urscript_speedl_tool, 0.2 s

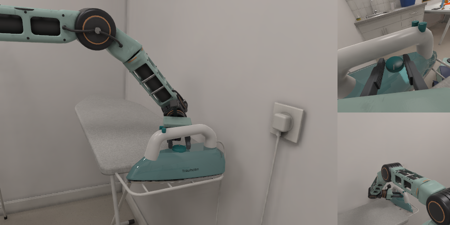R 47 263 649, 7 26 -96, -100 -1 -7, 40. Camera 1210, 2 25 97, 100 -6 0

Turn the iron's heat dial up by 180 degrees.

speedl(in_tool([0.000, 0.001, 0.000, -0.09, 0.00, 0.02]), a=5)
rq_move(80)
